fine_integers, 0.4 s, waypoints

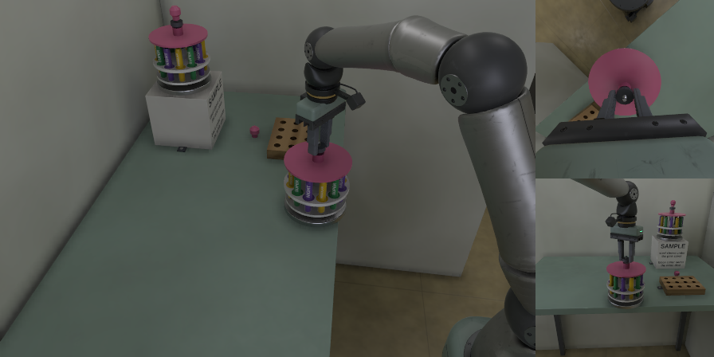R 410 -371 179, 0 -1 -100, 56 83 -1, 31. Base. Camera 378 486 767, 13 -77 -62, -99 -15 -2
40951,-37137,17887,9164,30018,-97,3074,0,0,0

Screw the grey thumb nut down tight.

40958,-37142,17887,5429,30989,-65,4174,-37,5,0
